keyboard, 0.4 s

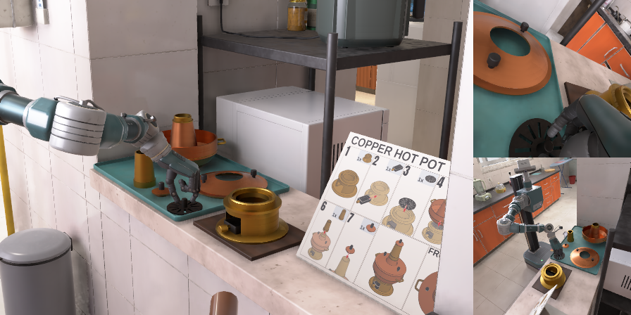R -133 593 1484, 1 100 0, 99 -1 11, 13, tips 15 27 124, 15 67 125, 6 44 74, -10 40 66, -21 39 59. Base. Camera 629, 0 31 95, 100 0 0

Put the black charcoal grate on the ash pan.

> f2 x1 thumb 0 1 1 index -1 -4 1
